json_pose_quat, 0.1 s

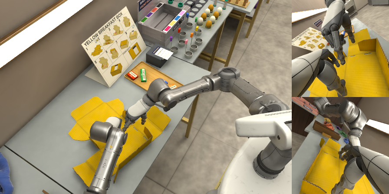R 589 -25 905, 6 19 -98, 31 93 20, 65, tips 10 -4 134, 16 107 135, 7 47 80, -11 43 72. L 636 45 873, 2 -1 -100, -47 88 -2, 29, tips 15 -19 123, 16 -81 124, 6 -47 80, -11 -43 71. Base. Camera 108 433 1969, 41 -47 -78, -75 -66 0
{"right": {"position": [0.589, -0.025, 0.905], "rotation": [0.013, 0.159, 0.982, 0.100], "gripper": 0.065, "thumb": [0.010, -0.004, 0.134], "index": [0.016, 0.107, 0.135], "middle": [0.007, 0.047, 0.080], "ring": [-0.011, 0.043, 0.072]}, "left": {"position": [0.636, 0.045, 0.873], "rotation": [0.010, -0.242, 0.970, -0.009], "gripper": 0.029, "thumb": [0.015, -0.019, 0.123], "index": [0.016, -0.081, 0.124], "middle": [0.006, -0.047, 0.080], "ring": [-0.011, -0.043, 0.071]}, "base": [0.000, 0.000, 0.000]}

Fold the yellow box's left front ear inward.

{"right": {"position": [0.604, -0.022, 0.906], "rotation": [0.012, 0.171, 0.982, 0.081], "thumb": [0.009, -0.004, 0.134], "middle": [0.007, 0.047, 0.081]}, "left": {"position": [0.628, 0.064, 0.898], "rotation": [0.020, -0.302, 0.953, -0.027], "gripper": 0.027, "thumb": [0.014, -0.021, 0.122], "index": [0.016, -0.080, 0.124]}}
